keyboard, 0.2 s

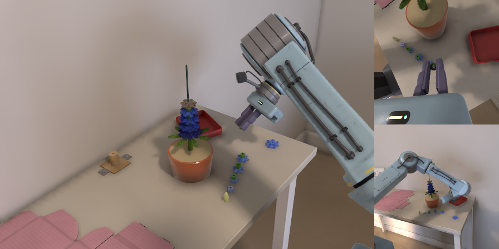R 118 568 908, -70 64 -33, -43 -1 90, 12. Camera 665, -2 53 85, 100 4 0

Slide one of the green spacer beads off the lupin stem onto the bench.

> d13 f39 w7 x3
